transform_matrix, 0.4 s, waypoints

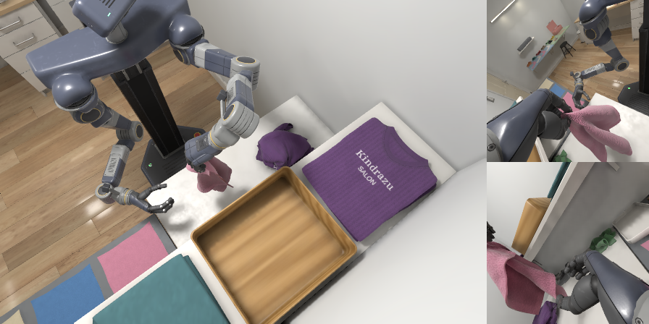R 433 -156 215, 16 99 5, 99 -16 1, 45, tips 15 17 125, 21 77 125, 4 77 125, -12 77 122, -27 80 109. L 503 1 479, 0 0 -100, 42 91 0, 0, tips 12 -51 120, 23 -58 126, 0 -54 126, -12 -48 121, -28 -50 109. Base. Camera 848 -98 1286, -30 22 -93, 59 81 0
right matrix: -0.014 0.987 0.157 0.433 -0.046 -0.158 0.986 -0.156 0.999 0.007 0.048 0.215; gripper: 0.045; thumb: 0.015 0.017 0.125; index: 0.021 0.077 0.125; middle: 0.004 0.077 0.125; ring: -0.012 0.077 0.122; little: -0.027 0.080 0.109
left matrix: -0.907 0.422 0.000 0.503 0.422 0.907 -0.002 0.001 -0.001 -0.002 -1.000 0.479; gripper: 0.000; thumb: 0.012 -0.051 0.120; index: 0.023 -0.058 0.126; middle: 0.000 -0.054 0.126; ring: -0.012 -0.048 0.121; little: -0.028 -0.050 0.109
base: 0.000 0.000 0.000

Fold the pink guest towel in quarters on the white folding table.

right matrix: -0.011 0.983 0.183 0.434 -0.065 -0.183 0.981 -0.146 0.998 -0.001 0.066 0.216; thumb: 0.015 0.017 0.124; little: -0.027 0.079 0.109
left matrix: -0.944 0.330 -0.003 0.518 0.330 0.944 -0.001 0.000 0.003 -0.002 -1.000 0.480; thumb: 0.021 -0.080 0.100; index: 0.019 -0.030 0.113; middle: 0.004 -0.040 0.119
